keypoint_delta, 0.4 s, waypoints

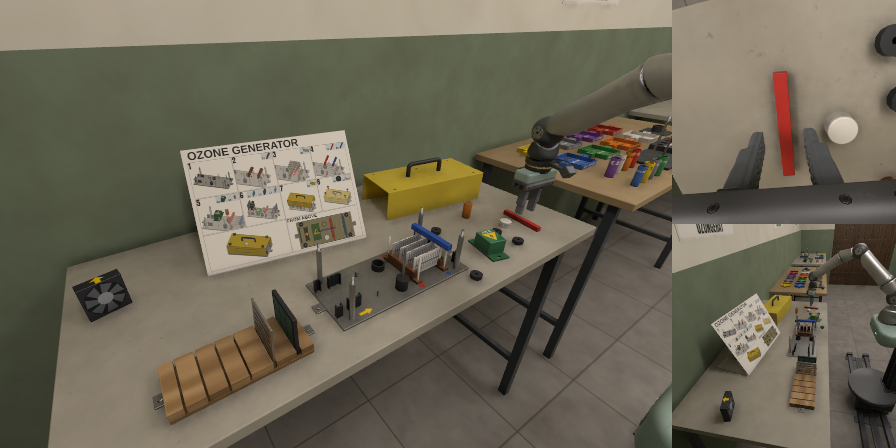R 544 464 871, 0 100 0, -91 0 -41, 36. Base. Camera 511, -1 51 86, 100 1 0

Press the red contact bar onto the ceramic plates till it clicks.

R498532500501500499501500500 B500500500
